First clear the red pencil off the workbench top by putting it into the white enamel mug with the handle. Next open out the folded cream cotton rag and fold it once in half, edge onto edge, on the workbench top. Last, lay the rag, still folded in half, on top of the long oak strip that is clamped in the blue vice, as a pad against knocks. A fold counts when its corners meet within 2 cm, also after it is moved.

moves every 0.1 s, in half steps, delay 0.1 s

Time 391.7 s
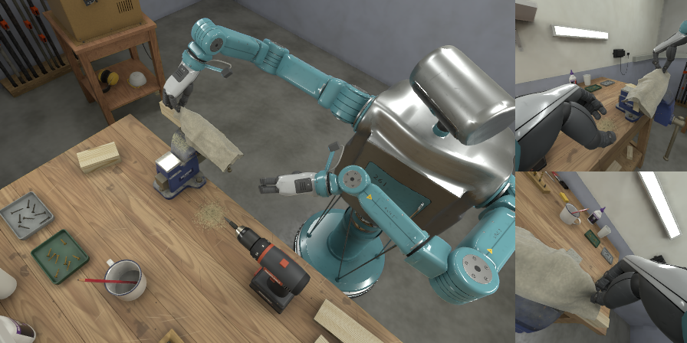C555 R455664421488599512427499432000t515539625i522552626m504552626e523653472 L523674366458574553588518545037t515479624i521428625m504428625e614648296

R496518505498498497500
R494520502498496497500
R494516499498496497500
R497510500
hold
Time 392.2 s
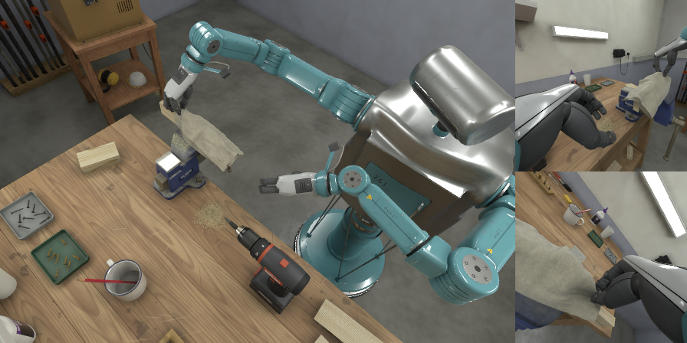C555 R454668422490599510429500430000t515539625i522552626m504552626e524654474 L523674366458574552588518545037t515479624i521428625m504428625e614648296

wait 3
Rt502521492i498487495m500493497
Rt501509496i499497498m500502499
Rt500492499i499514501m500513500
Rt500484499i499515499m500513499
Rt500482500i499517499m500516500
Rt500489500i500509499m500509500
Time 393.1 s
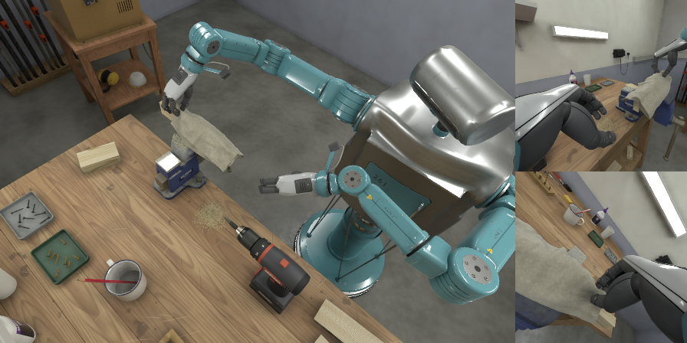C555 R454669422490599510429500430013t515534624i521562626m504562625e524654474 L523674366458574553588518545037t515479624i521428625m504428625e614648296

Rt500496500i500504500
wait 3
Rt500501500
hold
hold
R494472505t500495500i500505500m500505500
R484444512t500489500i500510500m500511500
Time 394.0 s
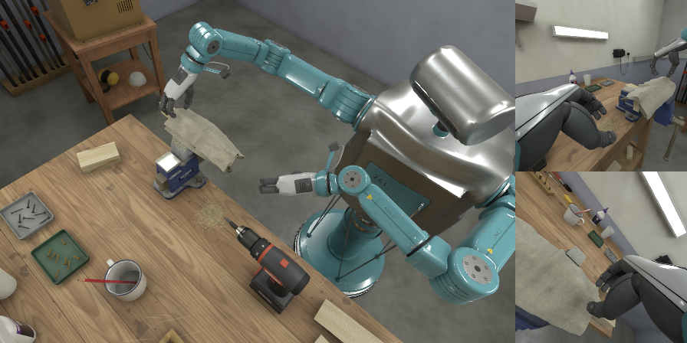C555 R454669422490599510429500430032t515523624i521571625m504571625e524654474 L523674366458574553588518545037t515479624i521428625m504428625e614648296

R470430520t500487500i500512500m500513500
R462430529
R454434536m500504500
R451438538
R451442535
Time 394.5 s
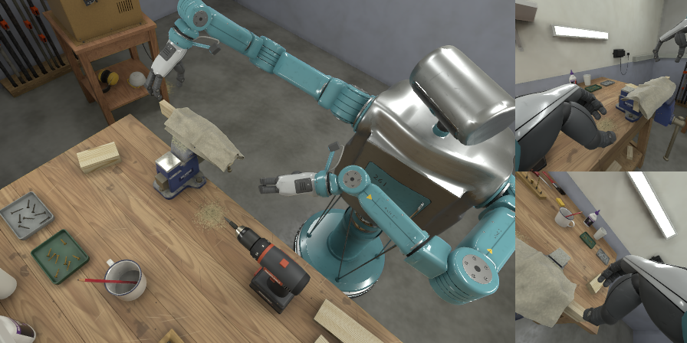C555 R446652428490599509429499429059t515510624i521583625m504584625e518646465 L523674366458574552588518545037t515479624i521428625m504428625e614648296

R458450530
R476470518
R492490509
hold
hold
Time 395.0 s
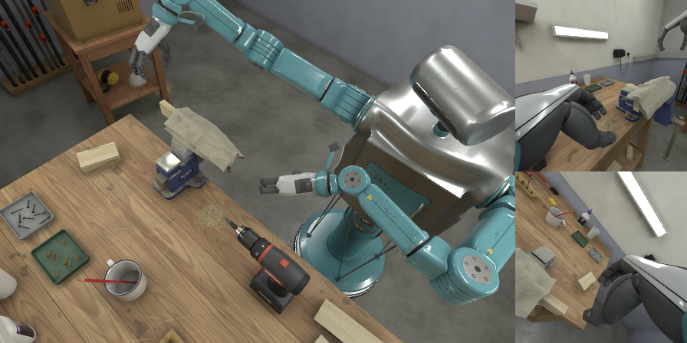C555 R438642434490599509429500429059t515510624i521584625m504584625e514636454 L524674366458574553588518545037t515479624i521428625m504428625e614648296

R499500498
hold
hold
hold
hold
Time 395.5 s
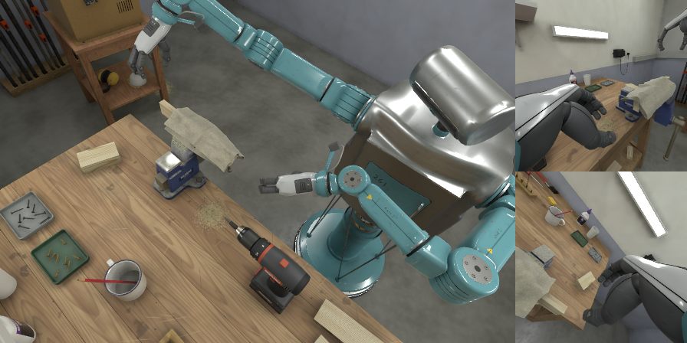C555 R438642434490599510429500430059t515510624i521584625m504584625e514636454 L523674366458574553588518545037t515479624i521428625m504428625e614648296

hold
hold
hold
hold
hold
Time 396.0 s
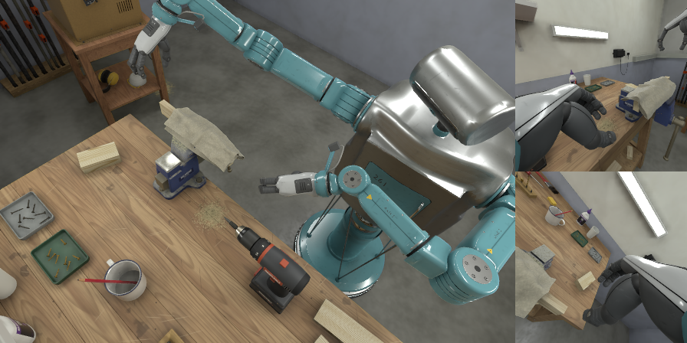C555 R438642434490599510429500430059t515510624i521584625m504584625e514636454 L523674366458574552588518545037t515479624i521428625m504428625e614648296

done
